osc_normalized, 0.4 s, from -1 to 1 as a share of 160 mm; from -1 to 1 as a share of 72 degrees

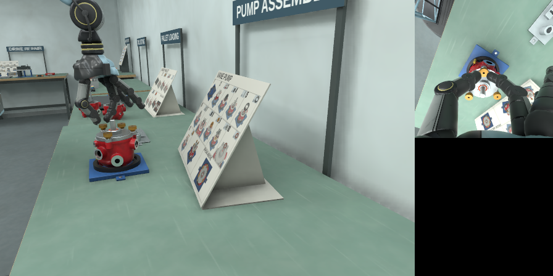R 468 -124 152, 1 0 -100, 91 42 1, 11, tips 0 -18 176, 30 126 156, 0 16 178, -30 125 156. Base. Camera 378 -1063 338, 40 87 -28, 91 -42 -2

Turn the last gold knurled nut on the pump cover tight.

[-0.001, 0.000, -0.011, 0.000, 0.000, 0.132, 0.90, 0.000, 0.000, 0.000, 0.000, 0.000, 0.000, 0.000, 0.000, 0.000, 0.000, 0.000, 0.000, 0.000, 0.000, 0.000]
